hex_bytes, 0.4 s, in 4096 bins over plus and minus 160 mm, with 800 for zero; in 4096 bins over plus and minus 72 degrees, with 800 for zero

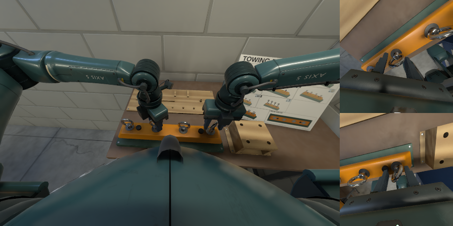R 163 366 223, 0 100 0, 100 0 -6, 43. L -56 368 236, 0 100 0, 61 0 -79, 45. Base. Head 0 52. Camera 1340, 0 79 62, 100 0 0

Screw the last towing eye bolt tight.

8007FE7FB7FC7FD2AD7A27F97F97FD7FB8022AD783800800800800800
